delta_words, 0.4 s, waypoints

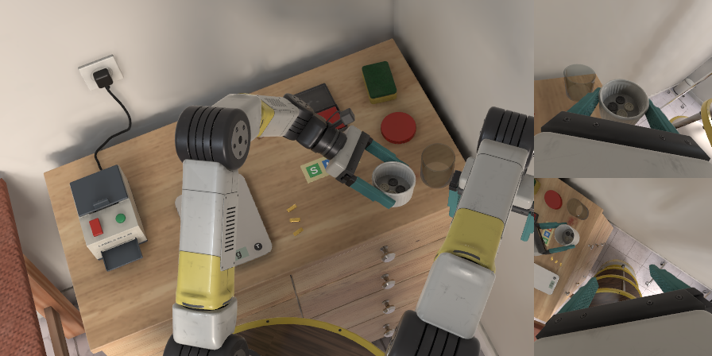R 203 1272 605, 0 100 0, 91 0 -42, 110. L 62 1539 827, 78 49 -39, -35 -18 -92, 88. Camera 1653, -12 87 49, 99 13 0

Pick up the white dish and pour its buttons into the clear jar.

R right 0 tipaway 0 L right 32 up 27 tipnear 9 ccw 12 tipleft 6 close 11
